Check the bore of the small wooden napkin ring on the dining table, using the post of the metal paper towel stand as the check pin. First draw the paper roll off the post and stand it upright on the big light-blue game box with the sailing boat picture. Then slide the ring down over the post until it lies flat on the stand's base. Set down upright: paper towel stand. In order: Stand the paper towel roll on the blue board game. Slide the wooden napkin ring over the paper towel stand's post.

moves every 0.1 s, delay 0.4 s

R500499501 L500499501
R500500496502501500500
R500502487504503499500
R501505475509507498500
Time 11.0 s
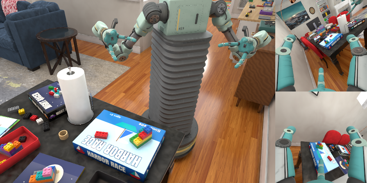C535 R477591487557507418418506443142t500418647i571541647m429541647e468641572 L622599483416507447446496584142t500582647i571459647m429459647e680640567

R501507463512510498500
R501509455516513498500
R500509451517515498500e478487470
R500509451518517498500
R500508453518518498500
R499507455518518498500
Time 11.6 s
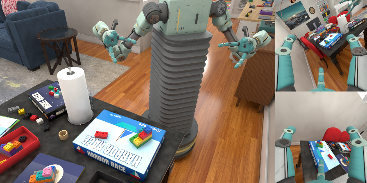C535 R477593481553512416415511448142t500418647i571541647m429541647e466640569 L622599483416507447446496584142t500582647i571459647m429459647e680640567

R498505457517518499500
R498505460517518499500
R497504462517519499500
R496503465517519499500
R495502468517519500500e474453456
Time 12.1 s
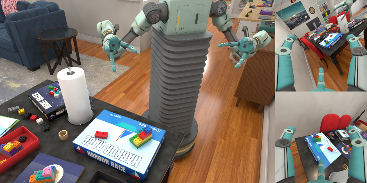C535 R476598461536532412407524471142t500418647i571541647m429541647e456634557 L622599483416507447446496584142t500582647i571459647m429459647e680639567

R493501471517519500500
R492500474517519499500
R490499477517519499500
R488499480517518499500e480432469
R485498484517518499500e482429475
